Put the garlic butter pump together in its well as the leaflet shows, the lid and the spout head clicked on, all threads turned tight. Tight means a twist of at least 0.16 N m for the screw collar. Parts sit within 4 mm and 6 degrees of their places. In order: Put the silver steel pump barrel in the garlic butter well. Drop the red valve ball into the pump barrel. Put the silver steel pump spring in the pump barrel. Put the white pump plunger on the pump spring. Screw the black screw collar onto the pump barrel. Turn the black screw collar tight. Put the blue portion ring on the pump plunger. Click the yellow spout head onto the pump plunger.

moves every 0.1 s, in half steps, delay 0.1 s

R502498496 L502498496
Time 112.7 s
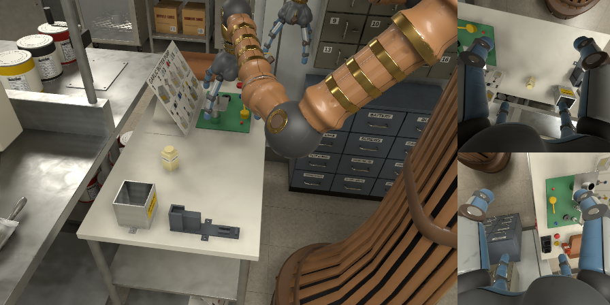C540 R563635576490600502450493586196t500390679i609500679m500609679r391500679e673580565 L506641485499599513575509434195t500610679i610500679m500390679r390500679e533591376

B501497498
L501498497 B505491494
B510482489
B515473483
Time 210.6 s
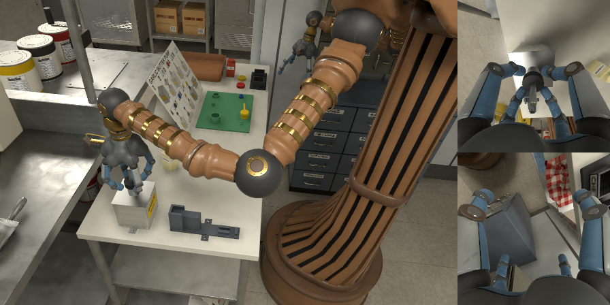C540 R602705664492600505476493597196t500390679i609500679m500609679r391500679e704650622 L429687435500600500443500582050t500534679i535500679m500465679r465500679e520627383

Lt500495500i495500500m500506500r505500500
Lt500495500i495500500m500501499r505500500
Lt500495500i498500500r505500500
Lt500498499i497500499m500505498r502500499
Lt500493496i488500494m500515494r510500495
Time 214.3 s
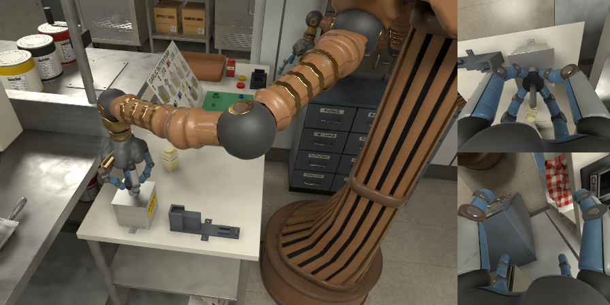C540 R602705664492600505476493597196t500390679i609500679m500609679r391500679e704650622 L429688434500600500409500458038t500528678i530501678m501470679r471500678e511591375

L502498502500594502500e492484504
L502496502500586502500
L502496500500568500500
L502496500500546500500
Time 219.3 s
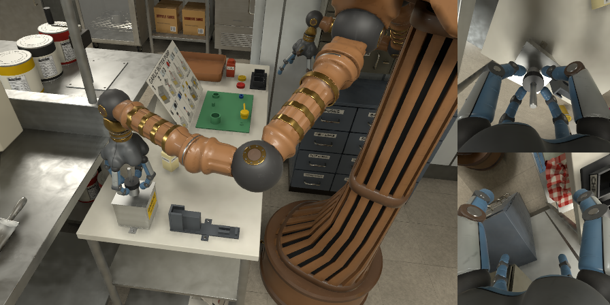C540 R602705664492600505476493597196t500390679i609500679m500609679r391500679e704650622 L429688434500600500520500598053t500536679i536500679m501463679r464500678e518618379

L500498500500406500500e503530514
L502500500500424500500
L502498500498446500500
L504498500498472500500
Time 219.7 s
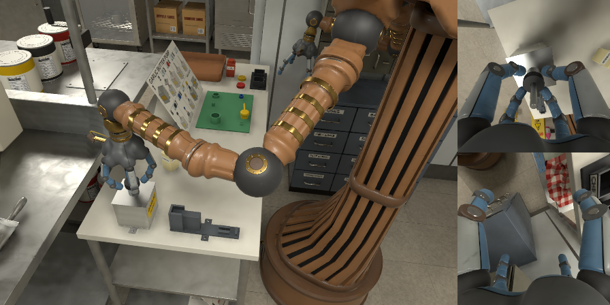C540 R602705664492600505476493597196t500390679i609500679m500609679r391500679e704650622 L429688435500600500454500589053t500536679i536500679m501463679r464500678e520625382

hold
L502498502500500500500
hold
L502498500t500497500i496500500m499503500r502500500
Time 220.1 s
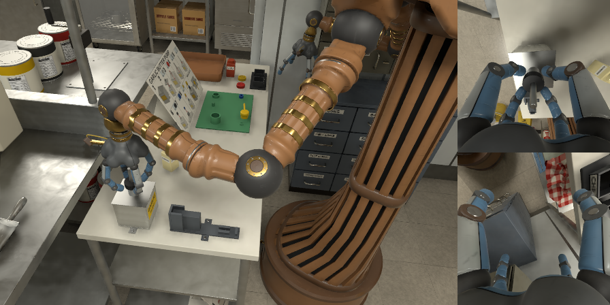C540 R602705664492600505476493597196t500390679i609500679m500609679r391500679e704650622 L429688435500600500443500582053t500536679i536500679m501463679r464500678e520627383

Lt500495500i495500500m499505500r504500500
Li495500500
Lt500495500i494500500m500505500r504500500
Lt500495500i494500500m500505500r504500500
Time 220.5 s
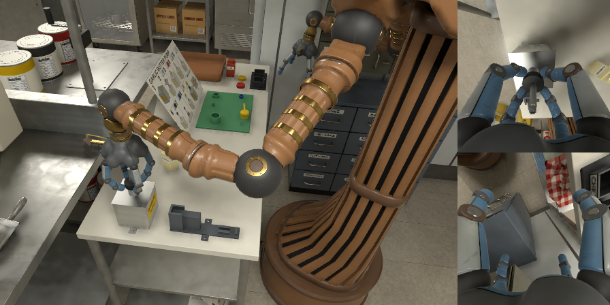C540 R602705664492600505476493597196t500390679i609500679m500609679r391500679e704650622 L429688435500600500443500582045t500532679i532500679m500467679r467500678e520627383

Lt500495500i499500499m501500500r504500500
Lt500501500r504500500
Lt500496498i491500496m500508497r505500498
Lt500490495i482500493m500518493r513501494
Lt500488495i480500492m500519492r514501493
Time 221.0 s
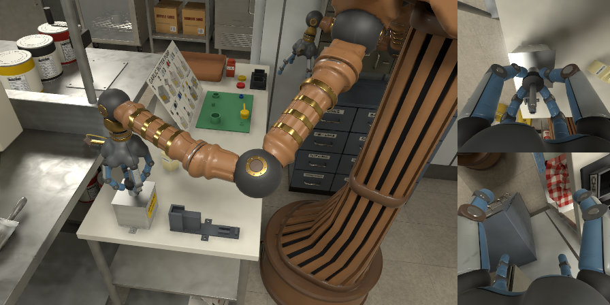C540 R602705664492600505476493597196t500390679i609500679m500609679r391500679e704650622 L429688435500600500443500582041t500529679i531500679m500468679r470499679e520627383

L502498500500504500500t500489495i482500492m500517492r514500493
L504498500500524500500e496486494
L504498502500546500500
L504498500500572500500t500489494i481500491m501517492r514500493e495472488
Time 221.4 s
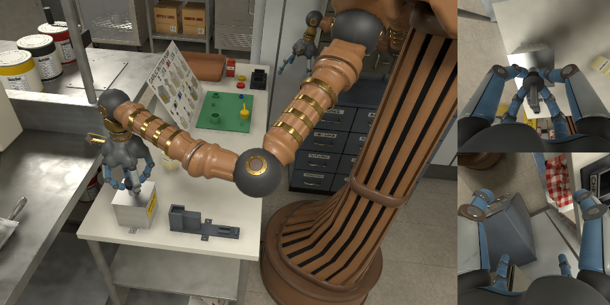C540 R602705664492600505476493597196t500390679i609500679m500609679r391500679e704650622 L429688434500600500454500589039t500528679i529500679m499470679r471500678e519625383

L504498500502590500500t500487493i478500489m501521490r518500491
L504498500502596500500t500485493i476500488m501523489r520500490e493466486
L504496500500596500500
L504496500500598500500e491466489
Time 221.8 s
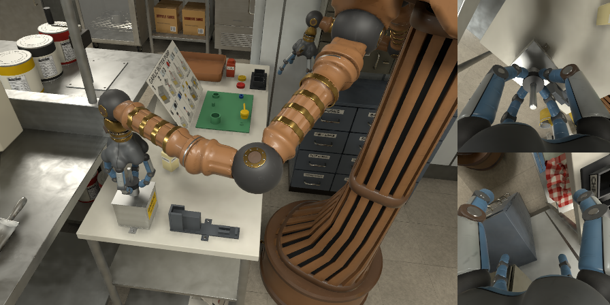C540 R602705664492600505476493597196t500390679i609500679m500609679r391500679e704650622 L429688435500600500519500598039t500528678i529500679m500470679r471500678e518619380

L504498500502598500500
L502498498502596500500e492468492
L502496498500596500500
L502498498500596500500
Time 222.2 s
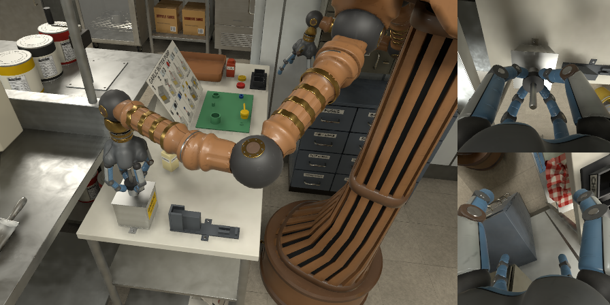C540 R602705664492600505476493597196t500390679i609500679m500609679r391500679e704650622 L430688434500600500580500560039t500528679i529500679m500470679r471500678e517612377

L502498500500596500500e490470495
L502498500500598500500
L502498500500598500500
L502498498500596500500e488474499
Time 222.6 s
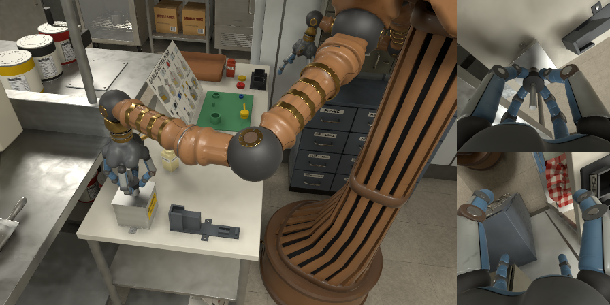C540 R602705664492600505476493597196t500390679i609500679m500609679r391500679e704650622 L430689434500600500600500490039t500528679i529500679m499470679r471500678e516606376

L502498500500596500500
L502498500500598500500
L500496500500598500500e488474501
L500498500500598500500
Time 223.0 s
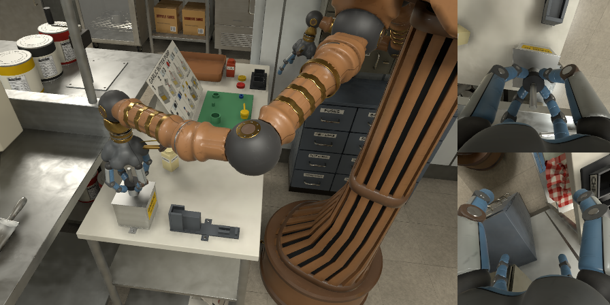C540 R602705664492600505476493597196t500390679i609500679m500609679r391500679e704650622 L430689434500600500567500426038t500528679i529500679m499470679r471500678e514601375

L500498500500596500500
L502496500500596500500e492482502
L502498500500598500500
L500498500500598500500e492480502
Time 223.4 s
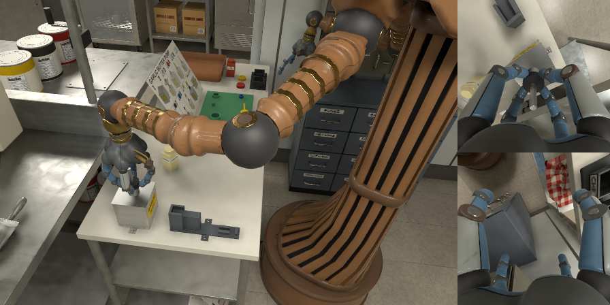C540 R602705664492600505476493597196t500390679i609500679m500609679r391500679e704650622 L429689434501600500499500400038t500528679i529500679m500470679r471500678e513597375

L502496500500596502500
L502498502500594502500i477500489r520499490e494484502
L500498502500578500500t500487494i480501491m503519491r517498492
L500498502500558500500t500489494i483502492m504517492r515496493
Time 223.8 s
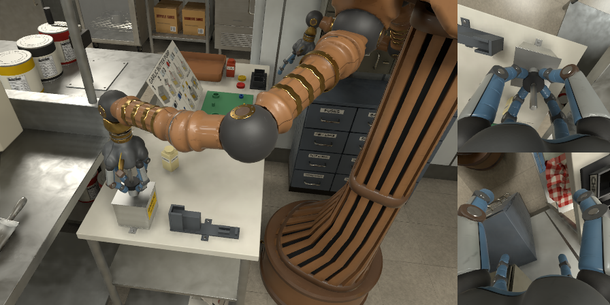C540 R602705664492600505476493597196t500390679i609500679m500609679r391500679e704650622 L429689434500600500434500424039t500528679i529499679m498470679r471501678e512593375

L502498502500532500500t500487493i480503490m505519490r517496491
Lt500486493i479506490m508522489r520494490
Lt500485492i478508489m510523488r521492489
Lr521491489
L502496502t500488495i483504492m508518492r516496493
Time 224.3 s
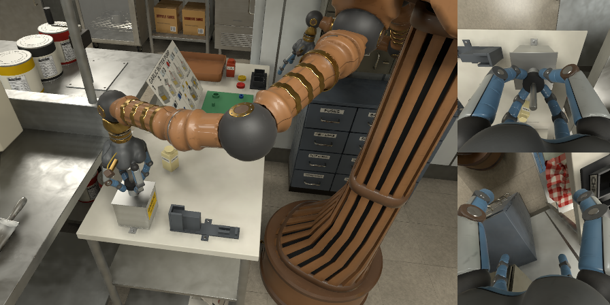C540 R602705664492600505476493597196t500390679i609500679m500609679r391500679e704650622 L429689434501600500422500438039t500528678i529496679m495470679r470503678e511592375

Lt500496499i494502498m503506498r505498498
Lt500501500i501500500m500499500r499500500
L502496502t500501500i501500500m500499500r499500500
Lt500502500i501500500m500498500r498500500
Lt500502499i501501499m500498499r497499499
Lt500505499i505501499m501495499r495499500
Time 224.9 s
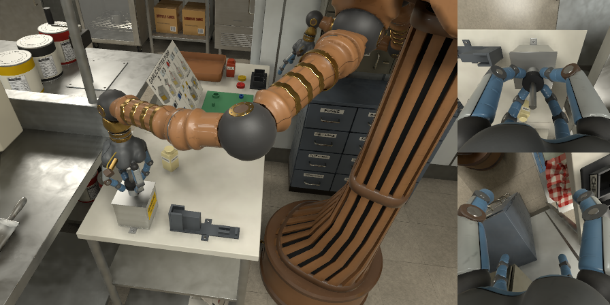C540 R602705664492600505476493597196t500390679i609500679m500609679r391500679e704650622 L429689434500600500421500439044t500531679i532496680m495467679r469504678e511592375

Li505503499m503496500r496498501
Li505504499m504497500r497498501
Li502503500r499498501
Li500502500m502500500r499498500
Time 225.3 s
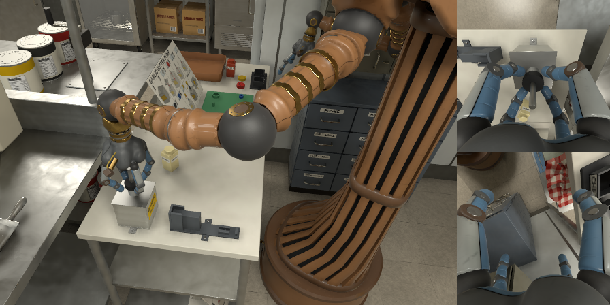C540 R602705664492600505476493597196t500390679i609500679m500609679r391500679e704650622 L429689434500600500421500439052t500536678i537499679m498464679r464502679e511592375

L502486500
L502466500e500478496
L502448500e498470496
L504442500e498466496
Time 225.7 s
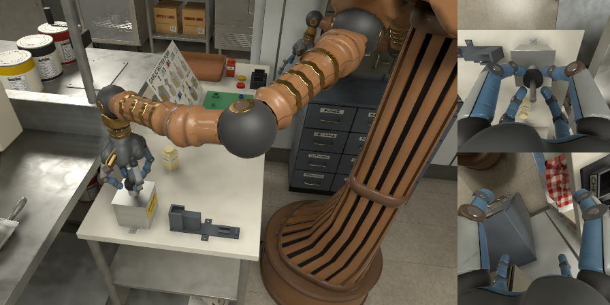C540 R602705664492600505476493597196t500390679i609500679m500609679r391500679e704650622 L429684434500600500421500439052t500536678i537500679m500464679r464500679e511590375

L502440500
L502440500
L506442508
L516448527500500500500
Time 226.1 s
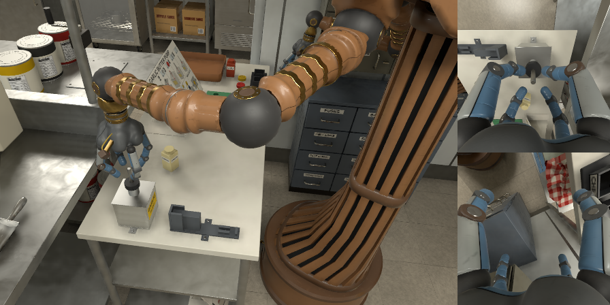C540 R602705664492600505476493597196t500390679i609500679m500609679r391500679e704650622 L429671434500600500421500439052t500536678i537500679m500464679r464500679e512583373

L527460554500500504500e494480504
L539476578499500510500e492484506
L548490595499500516500e494494504
L552498599501500522500e494506506
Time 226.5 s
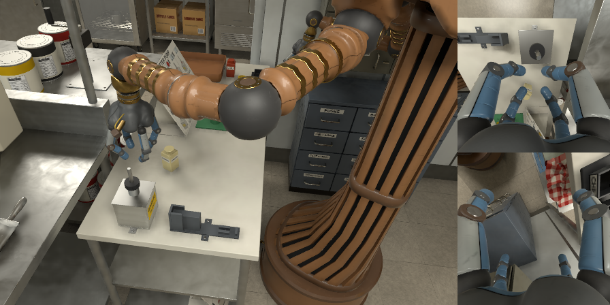C540 R602705664492600505476493597196t500390679i609500679m500609679r391500679e704650622 L436664448494600499421495439052t500536678i537500679m500464679r464500679e511578373

L550502597502502528500e496512504
L550506595506502532500
L551510593508500535500
L549510593510500535500
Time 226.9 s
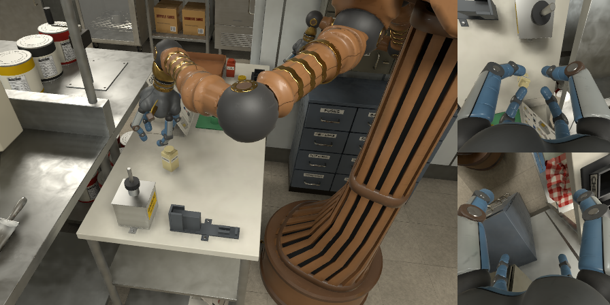C540 R602705664492600505476493597196t500390679i609500679m500609679r391500679e704650622 L446665469473596502424479439052t500536678i537500679m500464679r464500679e510580374

L548510595514502533500
L550512595516504529500
L550512595517504521500
L548514595517504513500
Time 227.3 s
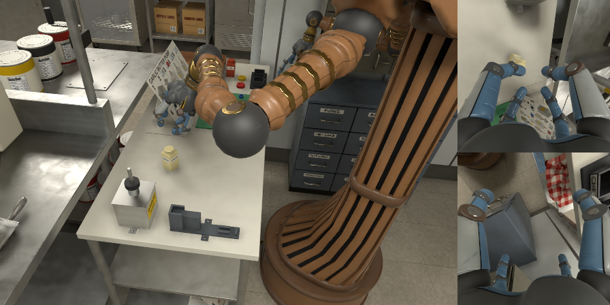C540 R602705664492600505476493597196t500390679i609500679m500609679r391500679e704650622 L456668490452587512429469437052t500536678i537500679m500464679r464500679e508593378

L548516595516504507500
L548516595514504501500
L546516595512504497500
L546516595512504495500
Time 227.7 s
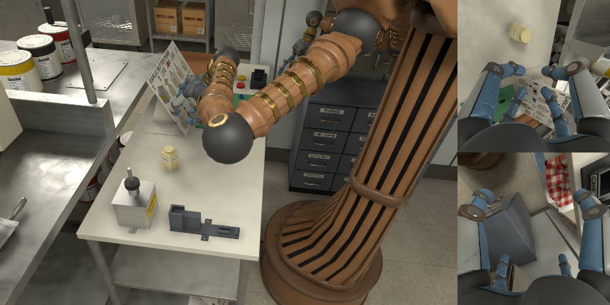C540 R602705664492600505476493597196t500390679i609500679m500609679r391500679e704650622 L466671511449583522428474435052t500536678i537500679m500464679r464500679e502607389

L546518595514506495500
L544518595512506495500
L547518593512504495500
L546518595512504495500
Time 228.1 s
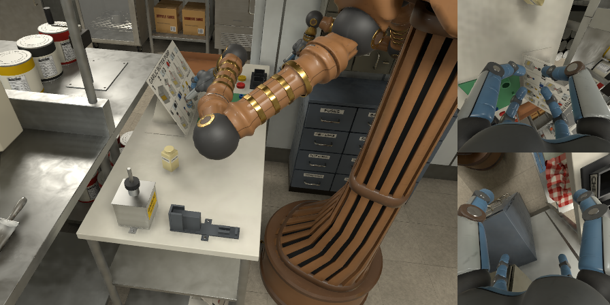C540 R602705664492600505476493597196t500390679i609500679m500609679r391500679e704650622 L477675532454583531425483436052t500536678i537500679m500464679r464500679e496619405

L546520595512504493500
L547520593512504493500
L545520593510504493500
L545520593508506492500
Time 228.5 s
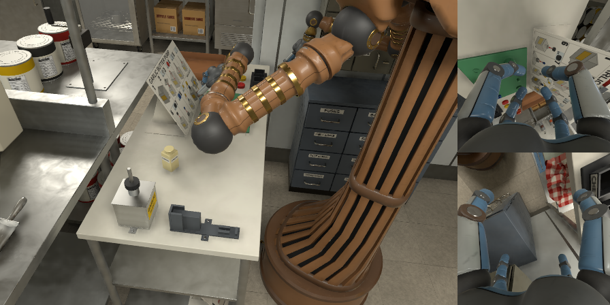C540 R602705664492600505476493597196t500390679i609500679m500609679r391500679e704650622 L487680554459583539423492437052t500536678i537500679m500464679r464500679e493630422

L545520593505504488500
L544520595501504486500
L544522595495504482500
L542524595487502477500
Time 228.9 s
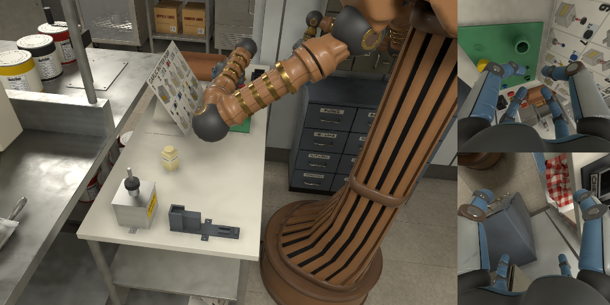C540 R602705664492600505476493597196t500390679i609500679m500609679r391500679e704650622 L497685575469586541421500439052t500536678i537500679m500464679r464500679e492637443

L541522591479502477500e498504636
L539520586475502477500e504496638
L537520582475502478500e510488637
L535520580475500482500e522490634
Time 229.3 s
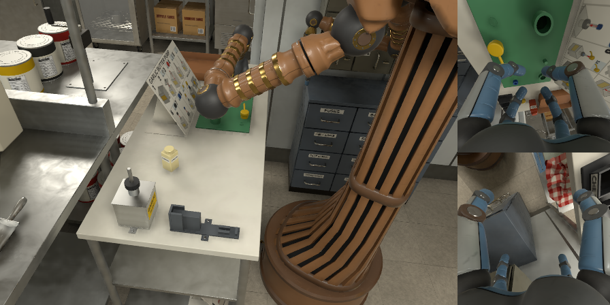C540 R602706664492600505476493597196t500390679i609500679m500609679r391500679e704650622 L507691594485596525421504439052t500536678i537500679m500464679r464500679e492637472

L537522578475500484500
L541528583477500487500
L541532589481500489500
L539536586486500493500
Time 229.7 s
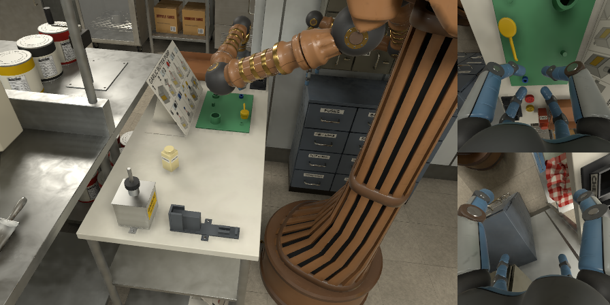C540 R602705664492600505476493597196t500390679i609500679m500609679r391500679e704650622 L516697612497600506421501439052t500536678i537500679m500464679r464500679e498633502

L536538576492500496500
L527540556
L514540533
L503536512
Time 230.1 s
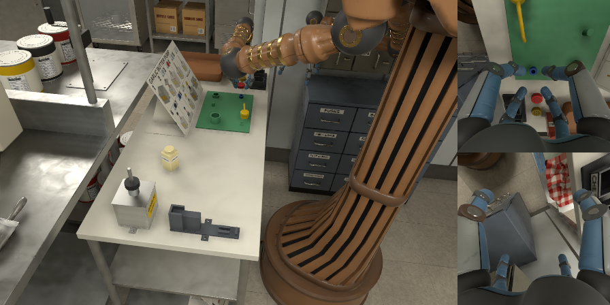C540 R602706664492600505476493597196t500390679i609500679m500609679r391500679e704650622 L524706627501600498421499439052t500536678i537500679m500464679r464500679e510630523

L498528500e508504504
L498514498
hold
hold
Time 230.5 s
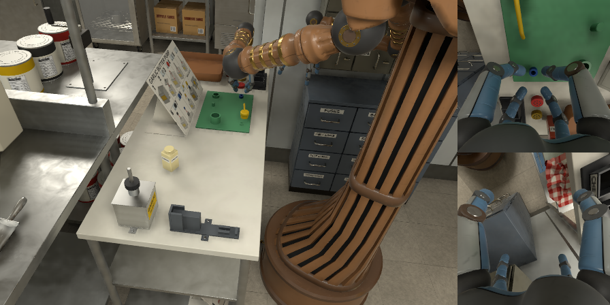C540 R602705664492600505476493597196t500390679i609500679m500609679r391500679e704650622 L524711628500600500421500439052t500536678i537500679m500464679r464500679e512631525

L500498496
hold
hold
hold
hold
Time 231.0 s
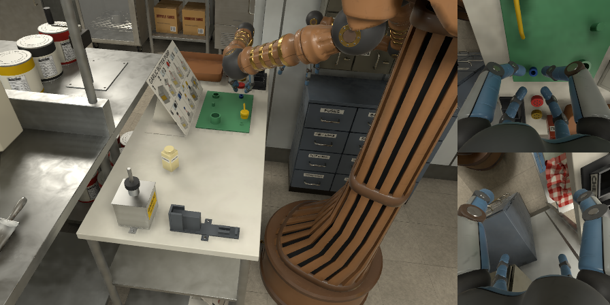C540 R602705664491600505476493597196t500390679i609500679m500609679r391500679e704650622 L524711628500600500421500439052t500536678i537500679m500464679r464500679e512631524

L500498496
L498498494
hold
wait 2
L502518498
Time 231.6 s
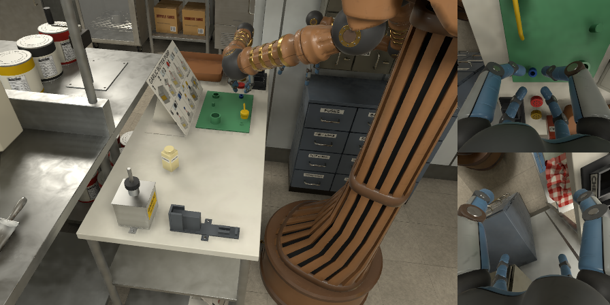C540 R602705664491600505476493597196t500390679i609500679m500609679r391500679e704650622 L523711628500600500421500439052t500536678i537500679m500464679r464500679e512631524

L502536498
L502542498
L500536498
L500528498
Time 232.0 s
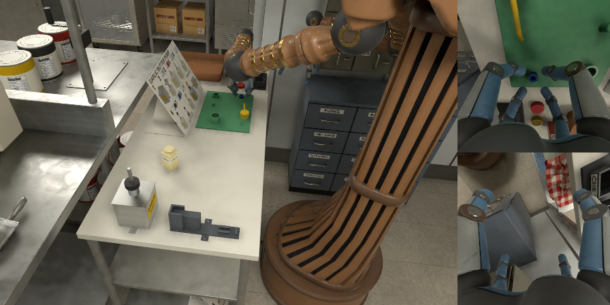C540 R602705664491600505476493597196t500390679i609500679m500609679r391500679e704650622 L524719628500600500421500439052t500536678i537500679m500464679r464500679e514633525

L502520498
L502510496
hold
hold
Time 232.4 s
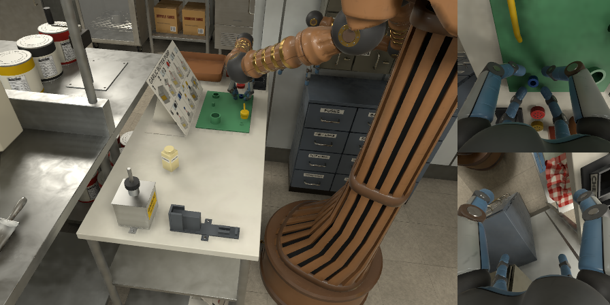C540 R602705664491600505476493597196t500390679i609500679m500609679r391500679e704650622 L524723628500600500421500439052t500536678i537500679m500464679r464500679e516635525

hold
Lt500496500i495500500m500504500r505500500
hold
Lt500496501i495500500m500505500
Lt500496501i495500500m500505500r505500500
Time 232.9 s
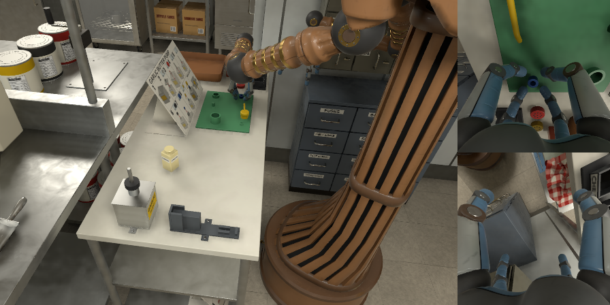C540 R602705664491600505476493597196t500390679i609500679m500609679r391500679e704650622 L524723628500600500421500439046t500532678i533500679m500467679r467500679e516635525

Lt500496500i495500500m500505500r505500500
Lt500495500i495500500m500505500r505500500
Lt500494500i495500500m500505500r505500500
Lt500495500i495500500m500505500r505500500
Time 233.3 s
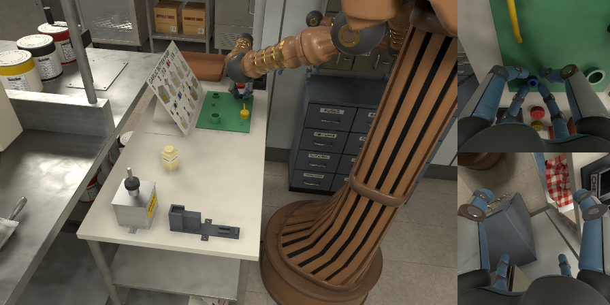C540 R602705664491600505476493597196t500390679i609500679m500609679r391500679e704650622 L524723628500600500421500439036t500527679i528500679m500472679r473500679e516635525

Lt500495500i495500500m500505500r505500500
Lt500494500i494500500m500505500r505500500
L500498498t500495500i494500500m500505500r505500500
Lt500495500i494500500m500505500r505500500
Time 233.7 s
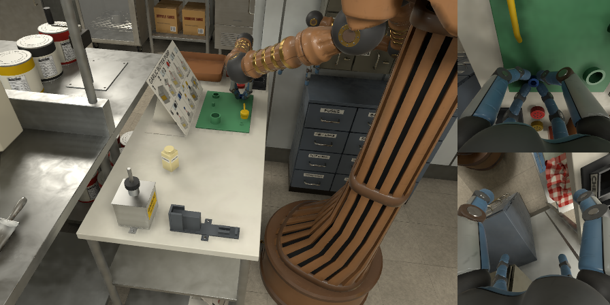C540 R602705664491600505476493597196t500390679i609500679m500609679r391500679e704650622 L524723628500600500421500439023t500521679i522500679m500478679r478500679e516635525

Lt500499500i494500500m500501500r506500500
Lt500496498i495500497m500505497r505500497
Lt500491494i487500492m500513492r513500492
Lt500486492i480500487m500521488r519500488
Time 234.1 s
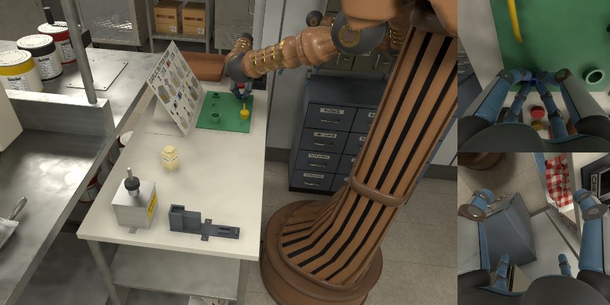C540 R602705664491600505476493597196t500390679i609500679m500609679r391500679e704650622 L524723628500600500421500439020t500519679i519500680m500479679r480500680e516635525

Lt500486492i479500487m500521488r521500487
Li480500488r520499488
Lm501520489
hold
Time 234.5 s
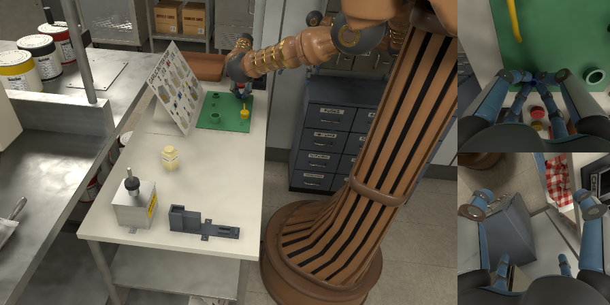C540 R602705664491600505476493597196t500390679i609500679m500609679r391500679e704650622 L524723628500600500421500439018t500517678i518500678m499480678r481501679e516635525

Li481501489r520498488
L500486496
L500466494
L491448477502500500500e471488480
L479442451504500502500e451496447
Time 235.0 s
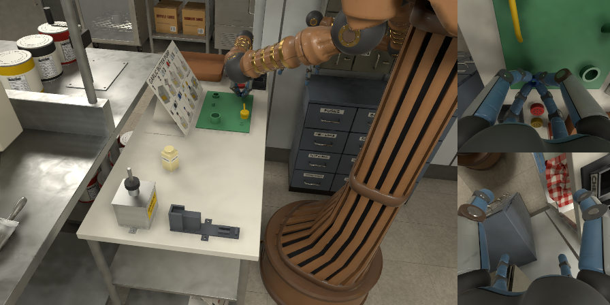C540 R602706664491600505476493597196t500390679i609500679m500609679r391500679e704650622 L524718627500600500421500439018t500517678i518500678m499480678r481501678e514634524

L468442426510500505500e451522413
L463448412514500505500e456536389
L461454410517500509500
L463462412521500513500
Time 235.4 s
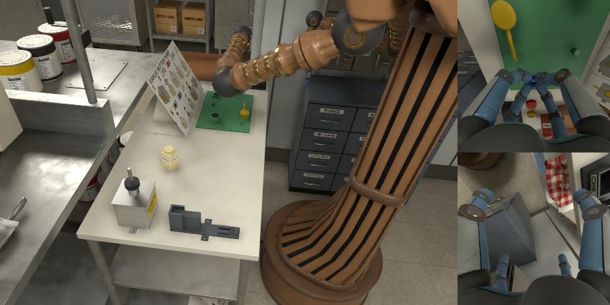C540 R602705664491600505476493597196t500390679i609500679m500609679r391500679e704650622 L516706612496599510421503439018t500517678i518500678m499480678r481501678e503638505

L467466416525500516500
L467468418525500518500
L467468420525500520500e493518377
L465468418525498522500e475482376
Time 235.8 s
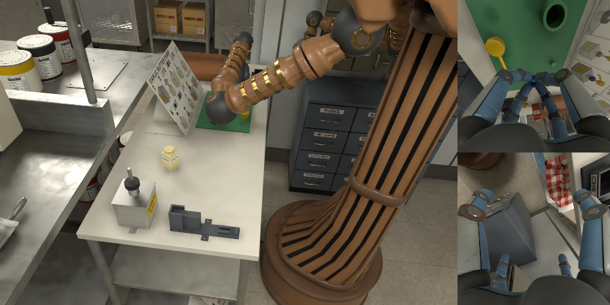C540 R602705664491600505476493597196t500390679i609500679m500609679r391500679e704650622 L508699595484594529420505440018t500517678i518500678m499480678r481501678e499646477

L463468410523498521500e471464376
L462468404517498521500e497486380
L462468404509498519500i481502489m502520489r520497488e515498389
L462466406503498516500e510484402
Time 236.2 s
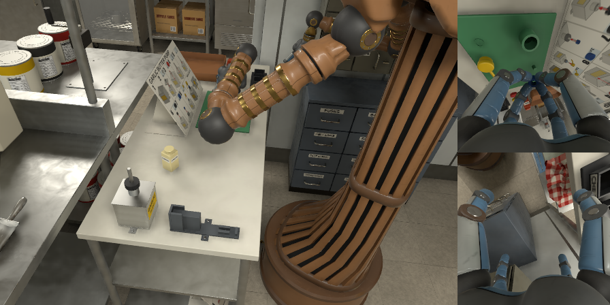C540 R602705664491600505476493597196t500390679i609500679m500609679r391500679e704650622 L499691576469585543421502439018t500517678i518500678m499480678r481501678e495643449

L460466405499496512500
L458468405493496510500
L456468405490496507500
L456468405488496505500
